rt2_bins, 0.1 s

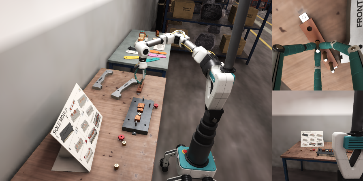R 525 -324 67, 0 0 -100, 38 -92 0, 6, tips 0 -10 198, 8 5 199, -8 5 199. Base. Camera 527 1080 900, 2 -84 -55, -100 -6 7

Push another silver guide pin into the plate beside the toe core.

0 129 135 132 128 128 128 255 128 128 128 128 128 128 128 128 128 128 128 128
